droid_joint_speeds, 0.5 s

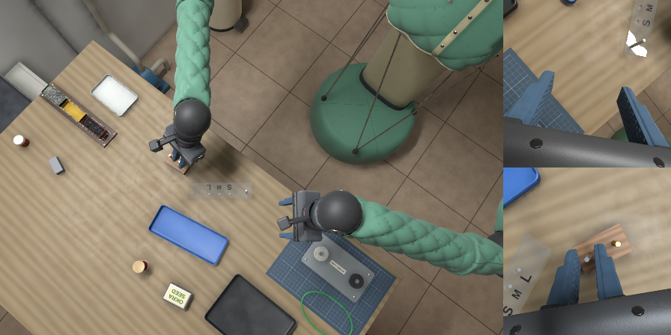R joints 57 44 -56 100 -130 87 49, 884 -273 934, 41 -3 -91, -8 -100 0, 17. L joints 61 33 -55 106 -117 88 14, 813 48 1015, 29 -31 -90, -73 -69 0, 68. Torso joints 690. Camera 923 22 1913, -16 -13 -98, -68 73 1

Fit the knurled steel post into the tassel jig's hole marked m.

[-0.02, 0.00, -0.01, -0.01, -0.02, -0.02, 0.00, 0.85, 0.00, 0.00, 0.00, 0.00, 0.00, 0.00, 0.00, 0.38, 0.000]
